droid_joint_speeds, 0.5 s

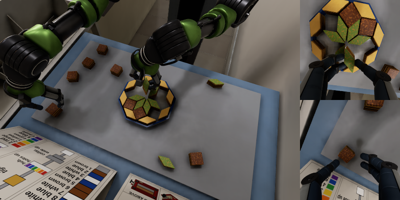R joints 3 33 63 -30 -70 -128, 708 -305 78, -1 0 -100, -63 77 0, 50, tips 0 -34 146, 12 33 147, -12 33 147. L joints -23 11 98 35 -88 123, 497 -21 85, 0 0 -100, 8 -100 0, 20, tips 0 19 145, 12 -21 146, -12 -15 147. Torso joints 735. Base. Camera 783 116 587, -41 -17 -90, -39 92 0

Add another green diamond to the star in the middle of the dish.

[0.02, 0.02, -0.06, -0.02, 0.02, 0.05, 0.61, 0.000, 0.000, 0.000, 0.000, 0.000, 0.000, 0.000, 0.000, 0.000, 0.00, 0.00, 0.00, 0.00, 0.00, 0.00, 0.86, 0.000, 0.000, 0.000, 0.000, 0.000, 0.000, 0.000, 0.000, 0.000, 0.000, 0.000, 0.000, 0.000]
